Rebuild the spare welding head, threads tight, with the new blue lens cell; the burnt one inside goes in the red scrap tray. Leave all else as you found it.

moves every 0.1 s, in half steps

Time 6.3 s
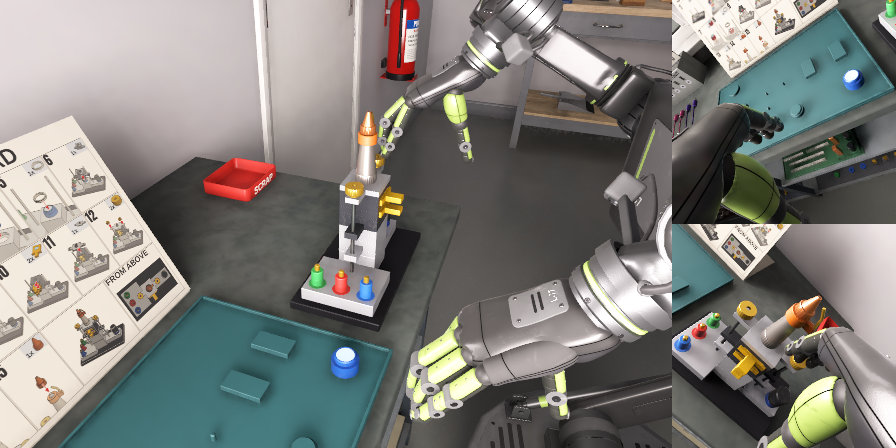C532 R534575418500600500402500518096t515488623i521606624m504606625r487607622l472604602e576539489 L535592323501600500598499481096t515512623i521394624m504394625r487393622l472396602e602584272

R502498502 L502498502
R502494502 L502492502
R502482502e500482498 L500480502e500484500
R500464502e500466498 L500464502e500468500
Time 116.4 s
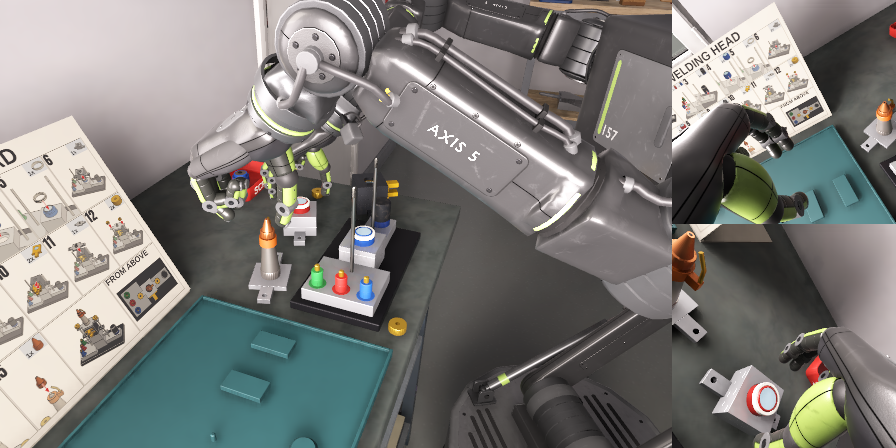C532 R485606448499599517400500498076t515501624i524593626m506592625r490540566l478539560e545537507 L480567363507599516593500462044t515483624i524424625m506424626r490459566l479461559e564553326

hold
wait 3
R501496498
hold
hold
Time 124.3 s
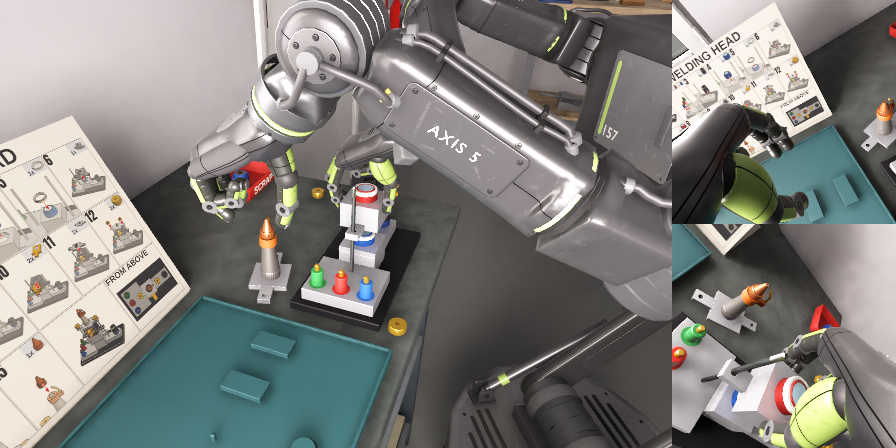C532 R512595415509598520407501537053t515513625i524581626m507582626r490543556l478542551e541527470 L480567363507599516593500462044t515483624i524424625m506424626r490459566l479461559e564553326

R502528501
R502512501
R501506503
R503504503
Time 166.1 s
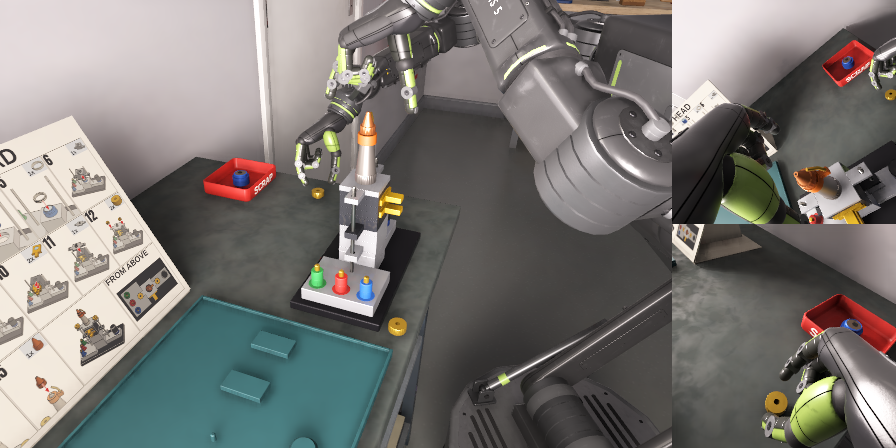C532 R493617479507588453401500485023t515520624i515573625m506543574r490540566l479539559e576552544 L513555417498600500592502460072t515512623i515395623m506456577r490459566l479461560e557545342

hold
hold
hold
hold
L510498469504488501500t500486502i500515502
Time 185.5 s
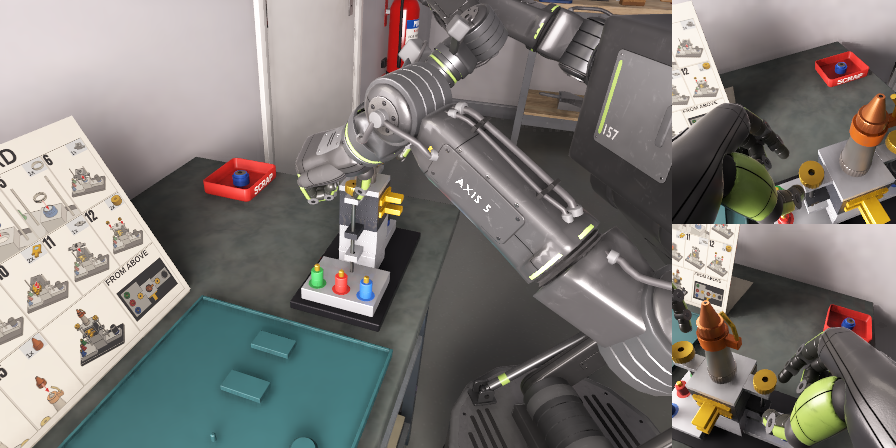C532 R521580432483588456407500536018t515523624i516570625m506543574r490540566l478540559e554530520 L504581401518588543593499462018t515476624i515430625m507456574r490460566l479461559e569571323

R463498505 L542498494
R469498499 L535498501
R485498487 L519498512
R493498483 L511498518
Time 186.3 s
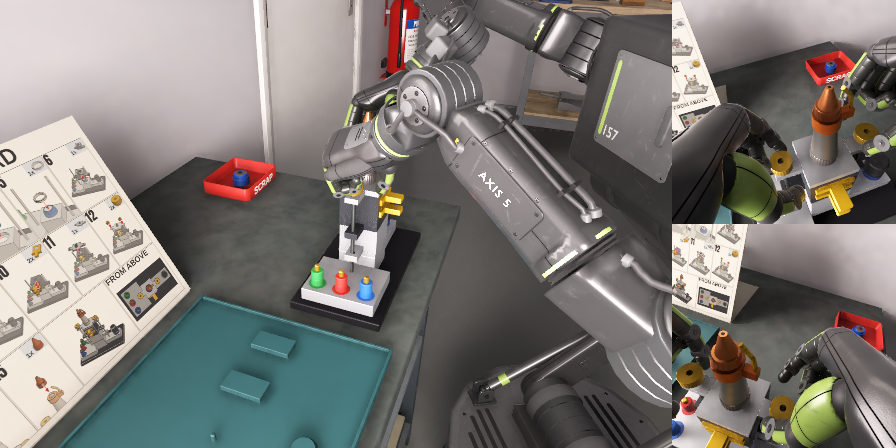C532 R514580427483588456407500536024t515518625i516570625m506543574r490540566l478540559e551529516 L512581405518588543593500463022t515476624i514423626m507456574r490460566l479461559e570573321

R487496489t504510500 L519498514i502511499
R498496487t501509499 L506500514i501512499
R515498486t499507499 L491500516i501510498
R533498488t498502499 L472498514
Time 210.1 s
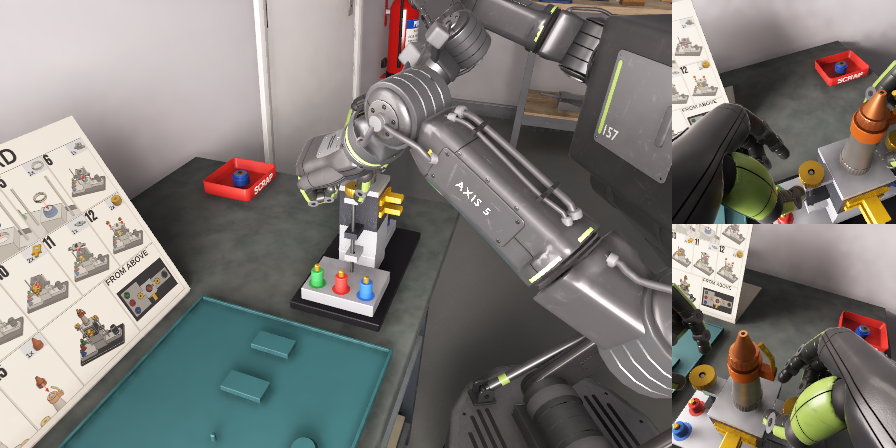C532 R513581425483588456407500536018t515524624i516570626m506543574r490540566l478540559e549530513 L504582401518588543593499462019t515477625i515430626m507456574r490460566l479461560e569572323

R516498516500488500500 L519498514500488500500
R529498528500476500500 L533498527500476500500
R521498526500466500500e536510560 L529496522500464500500e506496489
R507498511500460500500t500505500i500494500e531510548 L514496509500458500500t500493500i500506500
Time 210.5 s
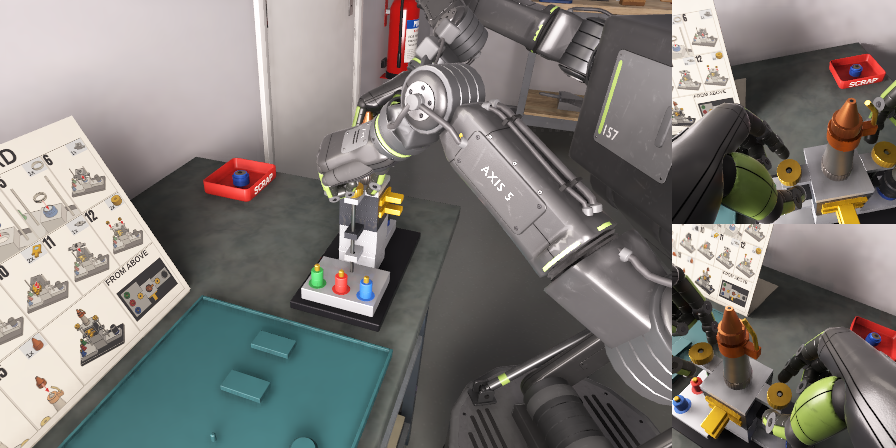C532 R518581429492588454402500517018t515524624i516570626m506543574r490540566l478540559e554531521 L508582405509588546598499482018t515477625i515430626m507456574r490460566l479461560e570572322

R497498501500466500500 L504498499500466500500
R499498497500476500500i500494499 L503500499500478500500i500507500
R501498498500488500500t500504500i500498499 L501500498500488500500t500495499i501506499
Rt500509498i501488497 Lt502481494i503518494m500500498r500500498l500500498
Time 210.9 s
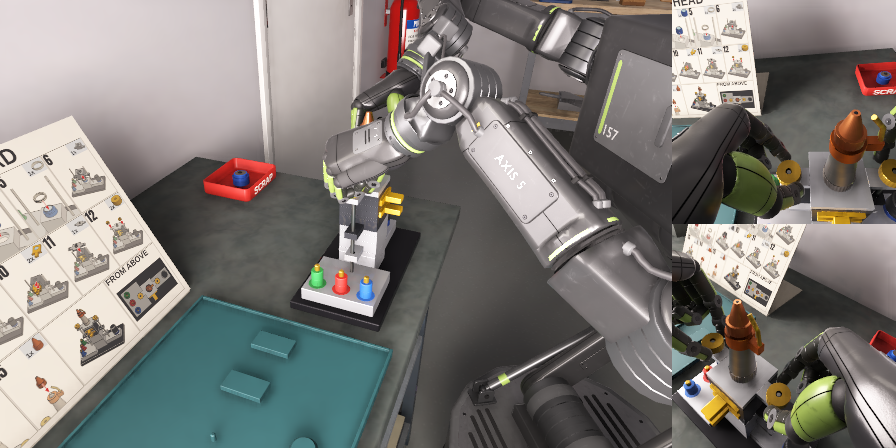C532 R517581429499588453400500502012t515528624i515566625m506543574r490540566l478540559e558533526 L508582405502588547600500497011t515473625i515436626m507456574r490460566l479461559e570571321

R503498499t503529489i505470487m500500498r500500498l501500498 L503498499t503469488i505528488m500500497r500500497
Rt506545476i510454473m501500497r500500497 L503498499500502500500t503471488i505526488m500500497l501500497
R503498499500510500500t506547472i510453469l501500497 L501498498500512500500t503471489i504527489m500500497r500500497l501499497
R504498499500522500500t505545474i510455472m500500497r500500497 L499498496500522500500t503473490i505526489m500500497r500500497
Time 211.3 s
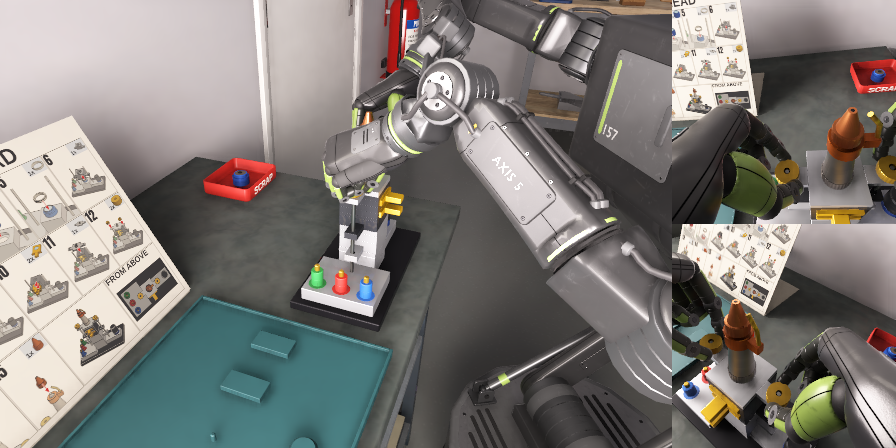C532 R518581429497588453400500507008t516531624i515564625m507544571r490540563l479540557e557533526 L508582405505588547600499491009t516470624i515437625m507456571r490460562l479460556e570572321

R504498499500530500500t504541478i509457475m500500497r500500497l500500498 L499496496500530500500t503471488i505528488m500500497l501499498
R503498499499534502500t505537482i508458478m500500497l500500498 L499496497500534500500t502472489i505527489m500500497r500500497l500500498
R503498499500538500500t505533485i507461481m500500497r500500497l500500498 L499496497500538500500t500474490i504525490m500500497l500500498
R502498501502540501500t506529488i506465485m500500497l500501498 L497496497502538501500t500475491i503524491m500500497r500499497l500500498
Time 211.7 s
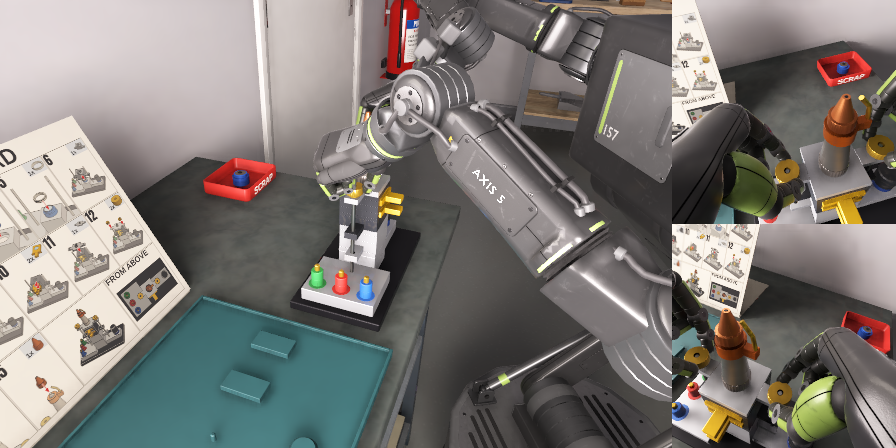C532 R518581428485588455405500532008t512532623i516565626m507544567r490540560l479540554e553531519 L508582405517588544594499466009t517470624i515437625m507456567r490460559l479460553e569572322

R502498501502540501500t506524490i505469487m500500497r500501497l500501498 L497496497502538501500t499477492i504523492m500500497l500499498
R504498499500538500500t506521492i504474490m500500497l500501498e480480452 L499496497499536502500t499477492i504521492m500500497r500499498
R504500499500532500500t505516495i503481493r500501498l500501498 L498496499499532502500t499479493i504520493
R505498497502526501500t504513496i501484494m500501498r500501498 L499498497500528500500t499481494i503518494m500499498r499499499l500499499
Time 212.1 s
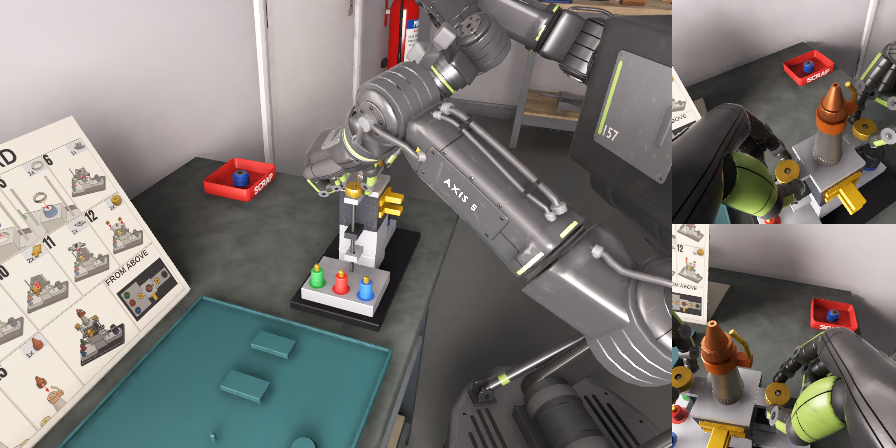C532 R518581429474588461417500555009t514530624i519564626m507544564r490541557l478541552e549527509 L508582405527588538583499444009t517471624i516437625m507456564r490459557l479459552e567571326

R501496496502518501500t504514496i498483494l500501499 L499498497500520500500t498482494i502517494
R503498499500510500500t503512497i501485495 L499496497500510500500t499487496i501513496r500499499
Rt501505499i502495499r500500501 Lt499495499i501504499m500500501r501500500
R503498499500502500500t500499500i502501500m500499501l500499501 L501498498500502500500t500501500i501499500m500501501l500501501
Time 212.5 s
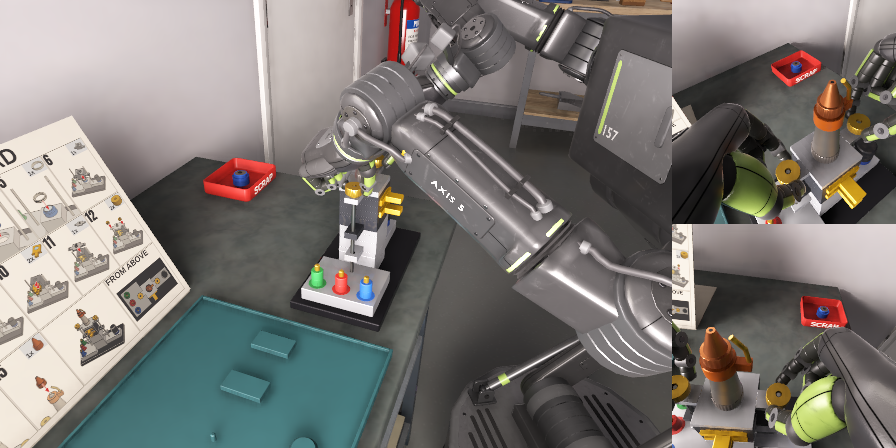C532 R518581429471588463421500561011t514528624i517564626m507545563r490541557l478542551e547526505 L508582405530588536579499438011t517472625i515436626m507455563r491458557l478458551e566571328

Rt500498500i501503500 Lt500502500i501497500r500501501
R503498499500498500500t500495500i501505500 L501496498t500504500i501495500
Rt501491500i500509500m500499505r500500503l501499503 Lt499509500i500490500m500501505r499500503l500500502
R502498501t501493501i499508500m500500506r500499504l501499504 Lt498508500i499492500m499500506r500501504l500500503
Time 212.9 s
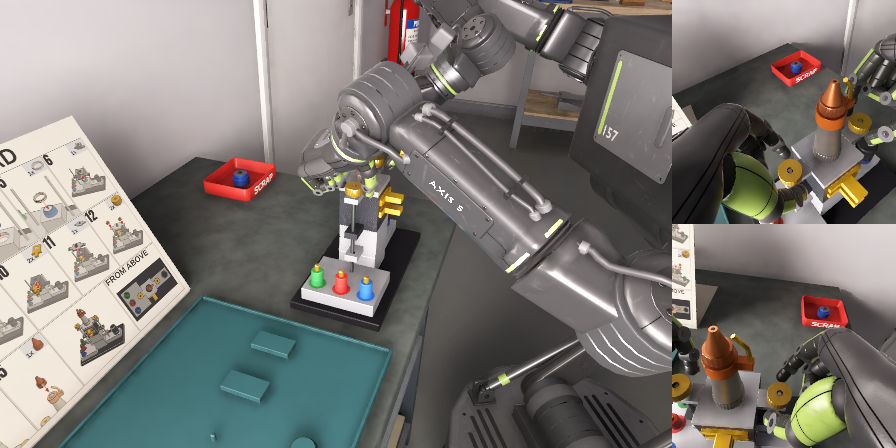C532 R518581428471588462420500560020t514522624i518572626m507543566r490541559l478540553e547526505 L508582405530588536578499438020t517478625i516429626m507457566r490459559l478459553e566571328

Rt501496500i498504499m500500506l500499503 Lt498504500i499496500m499499507l500501503
Rm500501506 Lm499500506r500501506
Rr500500502l500500502 L503498499500498500500l501502503
Ri499500500 Lm500500502r500499503l501501503
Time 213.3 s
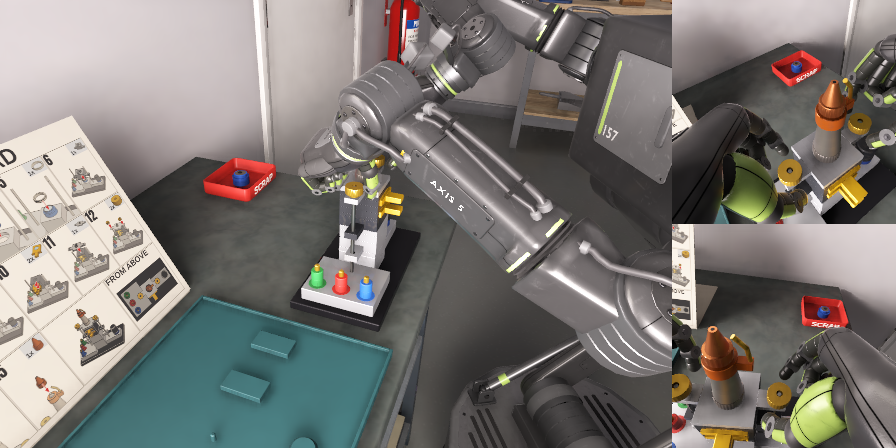C532 R518581428471588462420500560024t515520624i516574625m507544573r490540562l478540556e547526506 L508582405530588536579499438024t515480625i515426626m506457573r490460565l478461557e566571328

Rr500500502 Lm500500501r500500502l501501503
R502496501r500500502l500500502 L502496501m500500501r500500501
R502482501 L502484501l500500502
R502464501t500493500i500507500r500500502 L504468501t500505500i500495500
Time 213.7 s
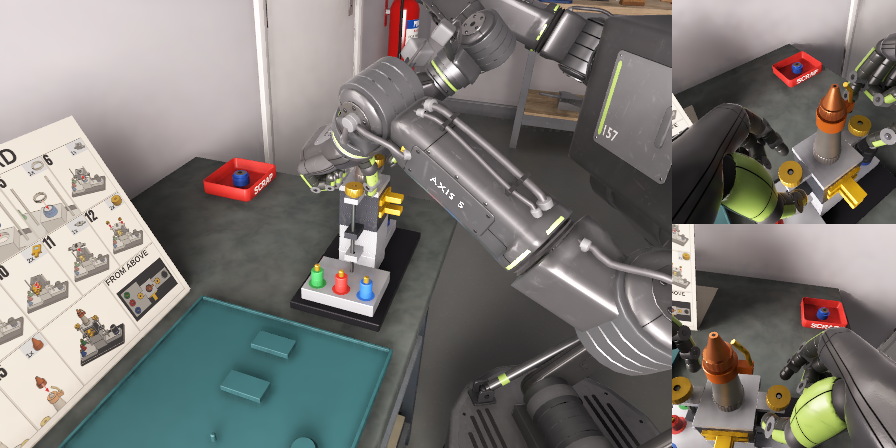C532 R518579429471588462420500560024t515520624i515574625m507544574r491540564l478540559e548526506 L508580405530588536579499438024t515480625i515426626m506457574r490460566l479461559e566570328

R504444501502494501500t500484500i500515500l501499501 L504452499499496502500t500515500i500484500
R506428506503486499500 L508440496497488501500
R513414519503480499500t500490500i500509500 L524430483497482501500e508458473
R521406532504476499500 L541428469496476501500
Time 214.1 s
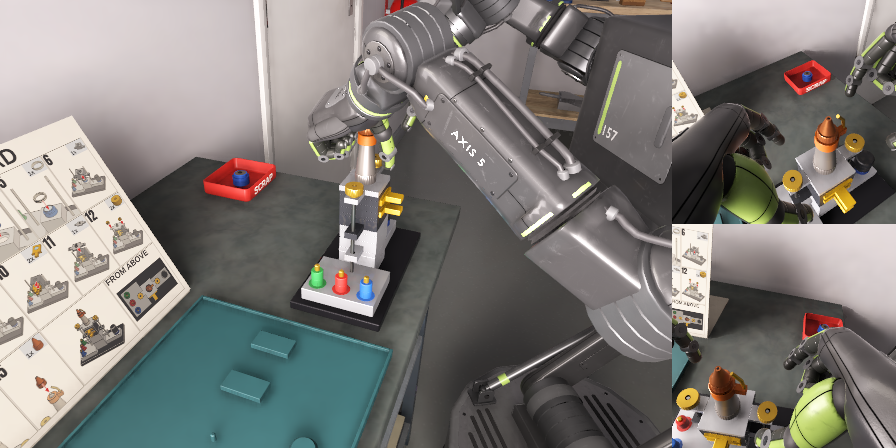C532 R519563431476589461414499551046t515505624i515589625m507544574r491540565l479539559e553520512 L511567402525589538585499447046t515495625i515411626m506457574r490460566l478461560e566564325

R534416551504476499500 L561446454496474501500
R546436567504476499500 L573470443496474501500
R552460580504474499500 L576488438496474501500
R556478583504474499500 L574496439496476501500
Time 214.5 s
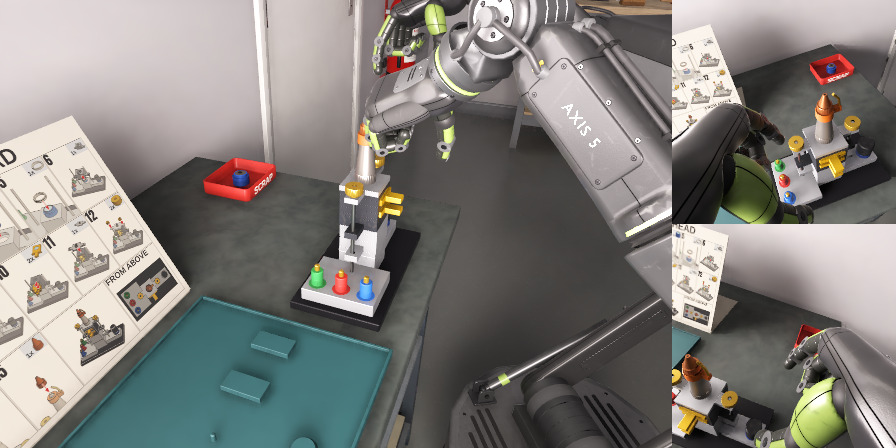C532 R529551446483590460406498534048t515504624i515589625m507544574r491540565l479539559e566522529 L525562390516591539594499465047t515495625i515411626m506457574r490460566l478461560e576560312

R548492574504478499500e574542578 L564500449496480501500
R538498558503484499500 L550500461496484499500
R521500534503490497500 L528500477
R507498511
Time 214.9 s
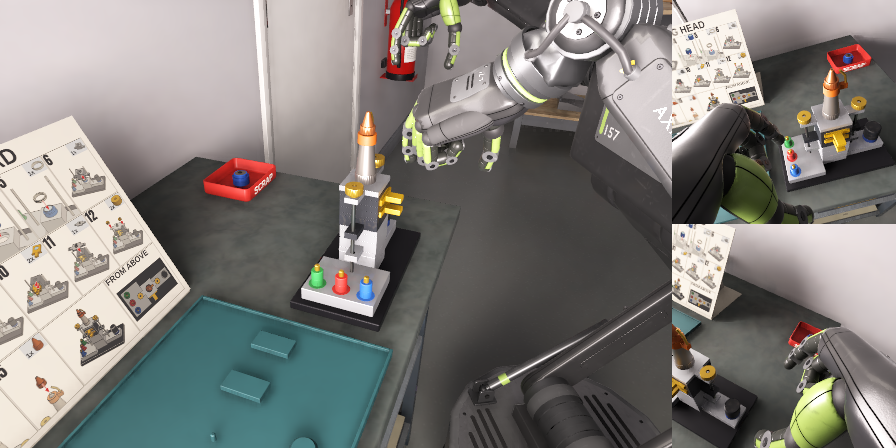C532 R536551457488591461403498524048t515504624i515589625m507544574r491540565l479539559e579530542 L534562383512591539597498474047t515495625i515411626m506457574r490460566l478461560e586559303

L501500498
hold
L502498501500500500500
hold
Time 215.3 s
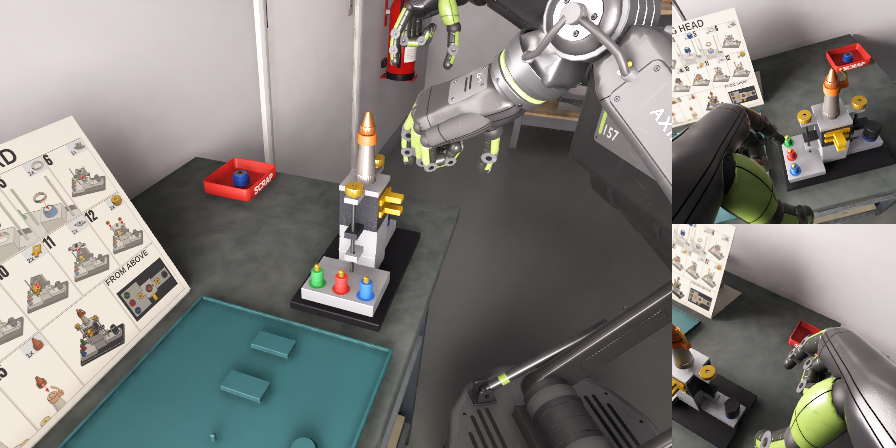C532 R536551457489591461403498524048t515504624i515589625m507544574r491540565l479539559e579529542 L533562383513591539597498474047t515495625i515411626m506457574r490460566l478461560e586559303

hold
L503498499
hold
hold
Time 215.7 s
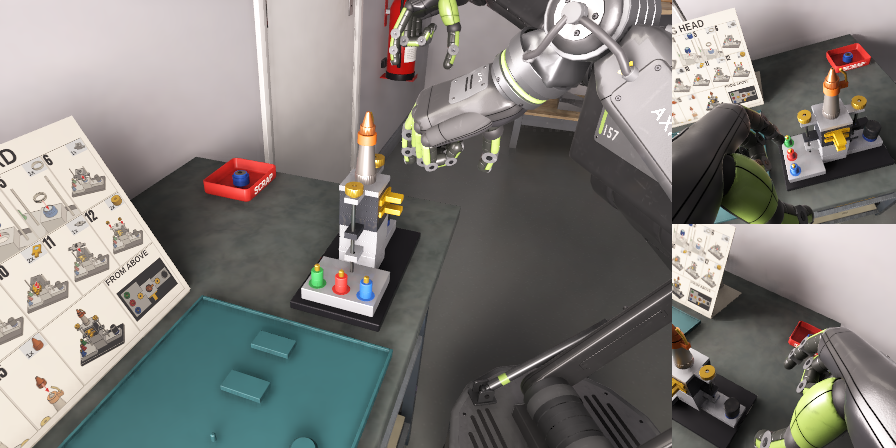C532 R536551457489591461403498524048t515504624i515589625m507544574r491540565l479539559e579529542 L533562383513591539596498474047t515495625i515411626m506457574r490460566l478461560e586559303

hold
hold
hold
